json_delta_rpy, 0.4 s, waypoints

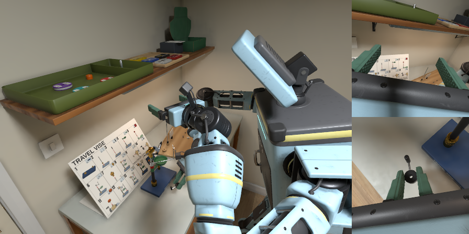R 441 45 86, 47 36 -80, 67 -74 5, 24. L 450 105 526, 73 -67 -7, -68 -74 1, 110. Base. Camera 294 650 782, 20 -85 -48, -98 -21 -4

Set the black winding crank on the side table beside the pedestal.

{"right": {"position": {"x": 10.4, "y": 31.2, "z": -40.6}, "rotation": {"roll": 8.2, "pitch": -4.3, "yaw": 15.9}, "grip": 0.00}, "left": {"position": {"x": 0.2, "y": 0.2, "z": -0.1}}}
